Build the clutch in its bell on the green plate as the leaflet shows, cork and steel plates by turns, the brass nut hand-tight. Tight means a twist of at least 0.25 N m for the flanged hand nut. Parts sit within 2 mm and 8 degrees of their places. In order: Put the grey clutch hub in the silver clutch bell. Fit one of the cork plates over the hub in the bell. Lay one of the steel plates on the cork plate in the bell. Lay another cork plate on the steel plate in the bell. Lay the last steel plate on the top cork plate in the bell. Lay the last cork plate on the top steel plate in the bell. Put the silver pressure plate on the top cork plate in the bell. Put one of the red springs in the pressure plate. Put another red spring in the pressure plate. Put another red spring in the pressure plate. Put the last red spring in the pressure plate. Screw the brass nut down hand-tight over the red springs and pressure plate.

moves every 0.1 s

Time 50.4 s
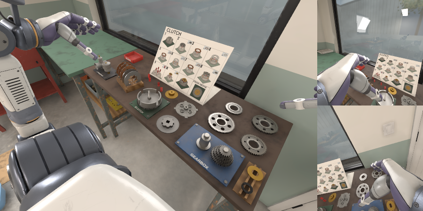C545 R579550307468561572592502539096t515488623i521606624m504606625r487607622l472604602e627558212 L453541361569564535510539408096t515512623i521394624m504394625r487393622l472396602e407601311 E545545

hold
R500498500 L500498500
R500494500e500494500 L500494500e500494500
R500487500e500487500 L500488500e500488499
R500481500e500481500 L500481500e500481499
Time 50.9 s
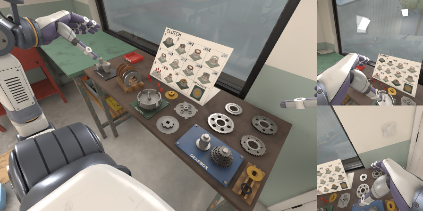C545 R579550306468561572592502539096t515488623i521606624m504606625r487607622l472604602e627558212 L453541361569564535510539408096t515512623i521394624m504394625r487393622l472396602e407601311 E545545

R500476500e500477500 L500476500e499476501
R500471500e500473502 L500471500e498471505
R500474500e500476501 L500475500e499475503
R500478500e500479500 L500478500e500478501
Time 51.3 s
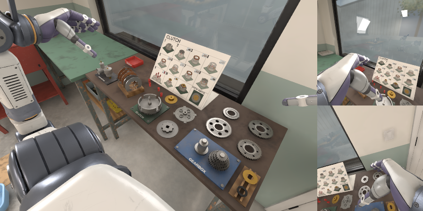C545 R579548307468561572592502539096t515488623i521606624m504606625r487607622l472604602e627557213 L453539361569564535510539408096t515512623i521394624m504394625r487393622l472396602e406599313 E545545

R500479500e500479500 L500478500e500479500
R500479500e500479500 L500478500e500479499
R500478500e500478500 L500478500e500478499
R500478500e500477500 L500478500e500478499
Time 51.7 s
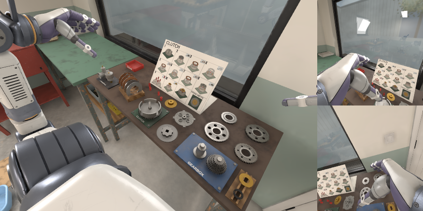C545 R579548307468561572592502539096t515488623i521606624m504606625r487607622l472604602e627557213 L453539361569564535510539408096t515512623i521394624m504394625r487393622l472396602e406600312 E545545

R500477500e500477500 L500477500e500477500
R500478500e500477500 L500478500e501478500
R500478500e500478500 L500478500e501478500
R500478500e500477500 L500478500e500478500
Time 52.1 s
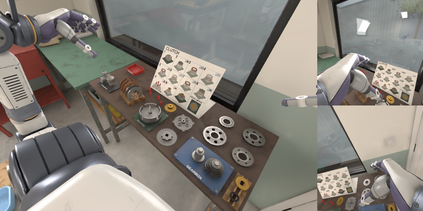C545 R579549307468561572592502539096t515488623i521606624m504606625r487607622l472604602e627557213 L453540361569564535510539408096t515512623i521394624m504394625r487393622l472396602e406600312 E545545

R500478500e500478500 L500478500e500478500
R500478500e500478500 L500478500e500478500
R500478500e500478500 L500478500e500478499
R500480500e500479499 L500480500e501480498
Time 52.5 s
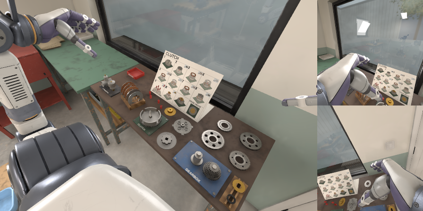C545 R579548307468561572592502539096t515488623i521606624m504606625r487607622l472604602e627557213 L453539361568564535510539408096t515512623i521394624m504394625r487393622l472396602e406600312 E545545

R500484500e500482498 L500484500e502484495
R500490500e500488498 L500490500e502491496
hold
R500500500 L500500500
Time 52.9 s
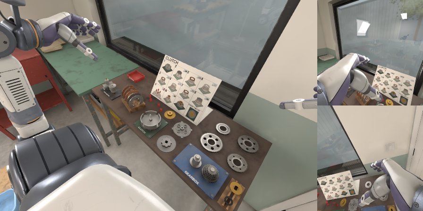C545 R579551307468561572592502539096t515488623i521606624m504606625r487607622l472604602e627558212 L453542361569564535510539408096t515512623i521394624m504394625r487393622l472396602e407602311 E545545

hold
hold
hold
hold
B500504500
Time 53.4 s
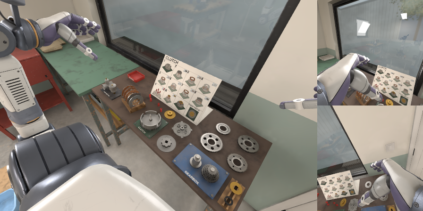C545 R579550307468561572592502539096t515488623i521606624m504606625r487607622l472604602e627558212 L453541361569564535510539409096t515512623i521394624m504394625r487393622l472396602e407602311 E545545

B500511500
B500520500
B500529500
B500537500
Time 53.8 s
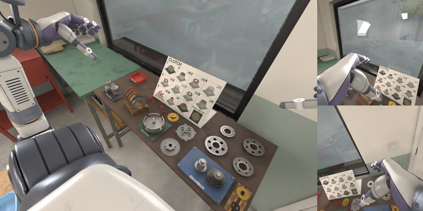C545 R579550307467561573592502539096t515488623i521606624m504606625r487607622l472604602e628558211 L453541361568564535510539409096t515512623i521394624m504394625r487393622l472396602e408602310 E545545

B501544499
B501550499
B500556500
B500560500
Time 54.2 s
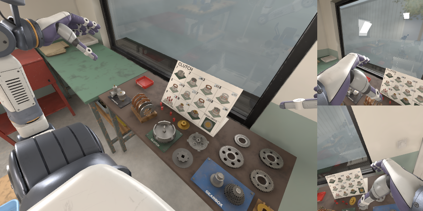C545 R579550307468561572592502539096t515488623i521606624m504606625r487607622l472604602e628558210 L453541361568564535510539409096t515512623i521394624m504394625r487393622l472396602e409602309 E545545

B500565500
B500567499
B501570499
B501570499
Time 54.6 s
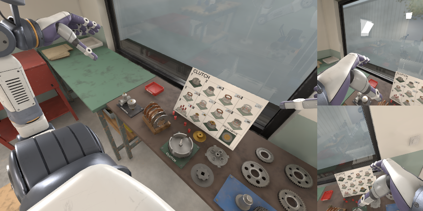C545 R579550307468561572592502539096t515488623i521606624m504606625r487607622l472604602e627558213 L453541361568564535510539409096t515512623i521394624m504394625r487393622l472396602e407602311 E545545

B500569500
B500568500
B500565500
B500561499
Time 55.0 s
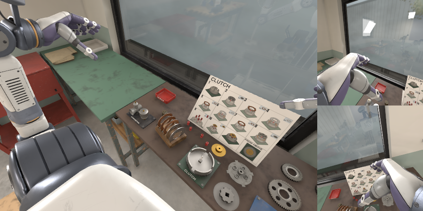C545 R579550307468561572592502539096t515488623i521606624m504606625r487607622l472604602e630558210 L453542361569564535510539408096t515512623i521394624m504394625r487393622l472396602e410601308 E545545

B500557499
B500552500
B500546500
B500538500
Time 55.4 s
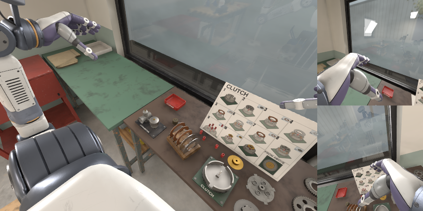C545 R579550306468561572592502539096t515488623i521606624m504606625r487607622l472604602e627558212 L453542361569564535510539408096t515512623i521394624m504394625r487393622l472396602e407601311 E545545

B500530500
B500522500
B500514500
hold
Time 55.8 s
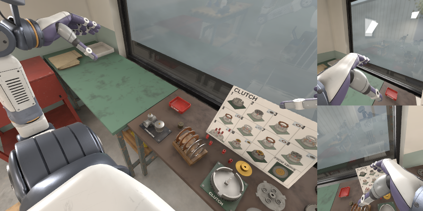C545 R579550306468561572592502539096t515488623i521606624m504606625r487607622l472604602e627558211 L453542361569564535510539408096t515512623i521394624m504394625r487393622l472396602e408601310 E545545

hold
hold
hold
hold
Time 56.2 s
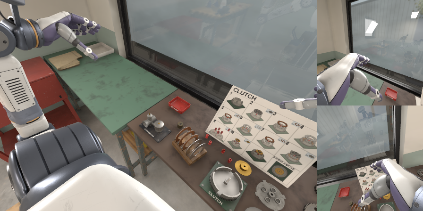C545 R579550307468561572592502539096t515488623i521606624m504606625r487607622l472604602e626558213 L453541361568564535510539409096t515512623i521394624m504394625r487393622l472396602e407602312 E545545

hold
hold
hold
hold
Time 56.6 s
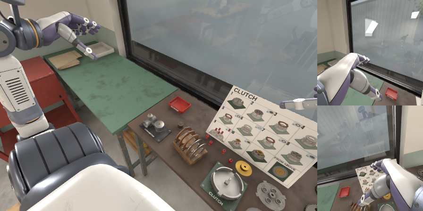C545 R579550307468561572592502539096t515488623i521606624m504606625r487607622l472604602e627558212 L453541361569564535510539408096t515512623i521394624m504394625r487393622l472396602e407602311 E545545

E498501
E482506
E453517
E418529
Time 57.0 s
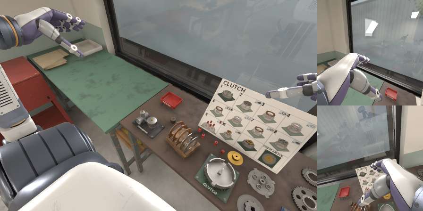C547 R570549315460561568587502549096t515488623i521606624m504606625r487607622l472604602e628557227 L439541355564564542520539410096t515512623i521394624m504394625r487393622l472396602e399601301 E539547

E390539
E375545
E376544
E395538
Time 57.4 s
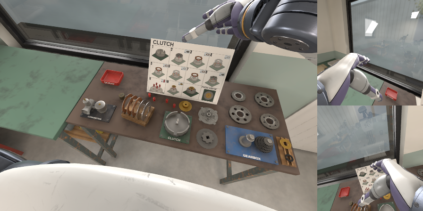C558 R519546341431561540551502586096t515488623i521606624m504606625r487607622l472604602e613554292 L385537311535564568562539432096t515512623i521394624m504394625r487393622l472396602e377597244 E509558

E428526
hold
hold
hold
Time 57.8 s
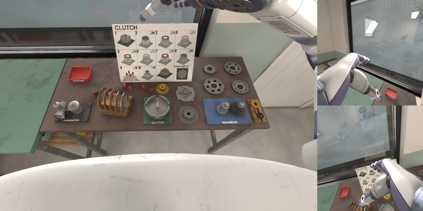C562 R499545344425561526535502594096t515488623i521606624m504606625r487607622l472604602e600553313 L372536289522564574573539444096t515512623i521394624m504394625r487393622l472396602e377596222 E499562

hold
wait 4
Ri501500500r500489501l500498501
Ri502500500m501500500r500458494l502476507
Ri502500500m502500500r502437467l506446496
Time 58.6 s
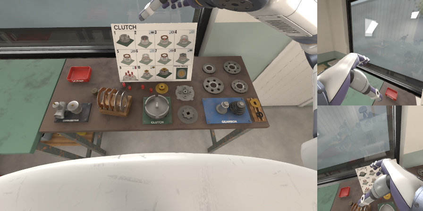C562 R498545344425561526534502594096t515488623i523605624m505606625r487575620l473588608e600553313 L372536289522564574574539445096t515512623i521394624m504394625r487393622l472396602e377596221 E499562

Rm502500500r503451448l507440468
Rl505463455
Rl501490466
Rl500500486
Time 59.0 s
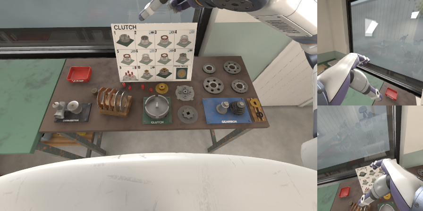C562 R498545344425561526534502594096t515488623i523606624m506606625r490540571l479538564e600553314 L372536289522564574574539445096t515512623i521394624m504394625r487393622l472396602e377596221 E499562

Rr500500495l500501494
hold
Rr500500498 Li501500500r500511501l500502501
Rr500500499 Li502500500m501500500r500542494l502524507
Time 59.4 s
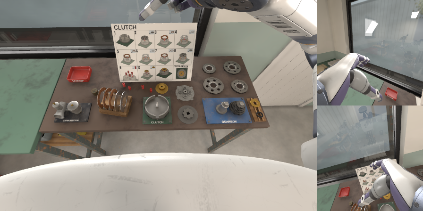C562 R498545344425561526534502594096t515488623i523606624m506606625r490540567l479539560e600553313 L372536289522564574574539445096t515512623i521394624m504394625r487396622l472396603e377596221 E499562

Li502500500m502500500r502563467l506554496
Lr503549448l507560468
Lr502522458l505537455
Lr501503481l501510466
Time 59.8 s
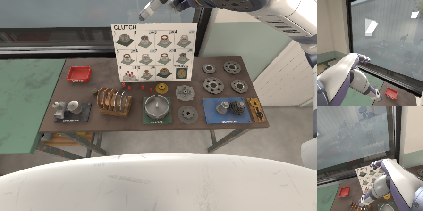C562 R498545344425561526534502594096t515488623i523606624m506606625r490540566l479539560e600553313 L372536289522564574574539445096t515512623i523394624m506394625r490460574l479462576e377596221 E499562

Ll500500486
Rt500501500i500499500m500499500 Lt500499500i500501500m500501500r500499495l500499494
R504511499500498497500t500512501i500487501m500488500 L505505504499503499500t500488501i500515501m500512500
R510528497500495493500i500492501 L514513510498507499500
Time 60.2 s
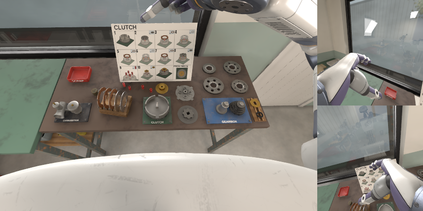C562 R499547343426563525533501594088t515495624i523597625m506599625r490540566l479539560e600553313 L374537290524564573573538443087t515505624i523404626m506401625r490460567l478461560e377596221 E499562

R516542495500493490500t500506501i501494500m500490500 L524522518496512498500t500486501i501513500m500512500
R519548494500491489500t500504500i501497500 L532529524495516497500t500488500i501511500m500512500
R519551494500491488500t500511501i500493501m500495500r500501499l500500499e528516477 L536534526494519497500t500487500i500512500m500512500
R518551494501491488500t500502500i500499500m500499500r500501500 L536537526494519496500t500488500i500512500m500512500
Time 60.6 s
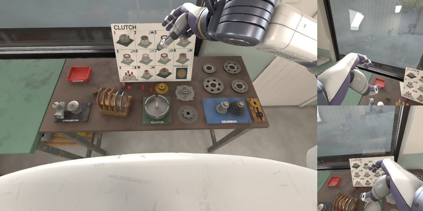C562 R505564341433572518523497597075t515502625i524592626m506592625r490540566l479539560e610561305 L385547297539568563561532428060t515491624i524418625m506414625r490460566l478461560e381601221 E499562

R517550493501491487500t500514500i499492500m500492499r500500498l500500499 L535538526494518497500t500489500i500512500m500512500
R517551493500491487500t500496499i500501499m500501500r500500501l501500500 L533539526494518497500t500490500i500512500m500512500
R518552493500491487500i500502500r500500501 L533541525494518497500t500491500i500512500m500512500
R519551494500491488500l500500501e517509478 L533541525495517496500t500490500i500512500m500512500
